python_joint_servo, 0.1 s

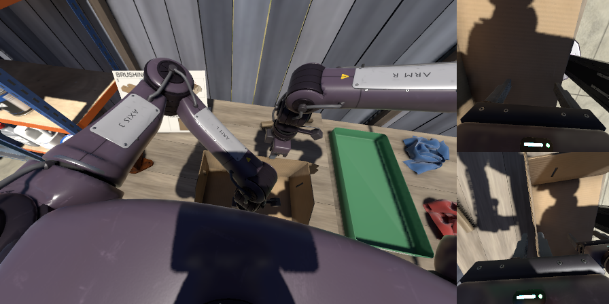R joints 110 28 -115 112 -70 10 81, 422 -95 193, 0 0 -100, -100 -2 0, 20. L joints 88 -3 -119 116 -65 -15 120, 231 -24 59, 0 0 -100, -100 -6 0, 90. Torso joints 826. Base. Camera 121 12 679, 49 10 -87, 19 -98 0
right.servo_j([1.921, 0.494, -2.007, 1.961, -1.213, 0.178, 1.411])
right.gripper.move(0.020)
left.servo_j([1.531, -0.048, -2.078, 2.033, -1.129, -0.260, 2.090])
left.gripper.move(0.090)
torso.move(0.826)
base.move(0.000, 0.000, 0.000)

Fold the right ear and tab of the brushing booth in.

right.servo_j([1.970, 0.634, -2.070, 2.013, -1.209, 0.178, 1.309])
right.gripper.move(0.018)
left.servo_j([1.482, -0.066, -2.128, 1.979, -1.093, -0.304, 2.065])
